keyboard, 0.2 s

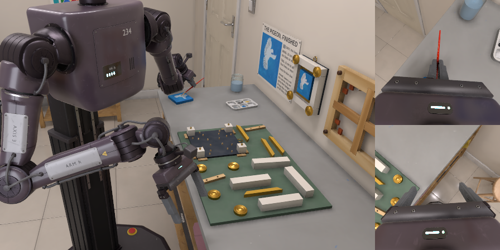R 13 580 648, 41 87 -28, -56 0 -83, 110. L 37 660 1706, 47 77 42, 67 0 -75, 4. Base. Camera 725, 0 47 88, 100 -1 0

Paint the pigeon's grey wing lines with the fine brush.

L> f3 w1 z2
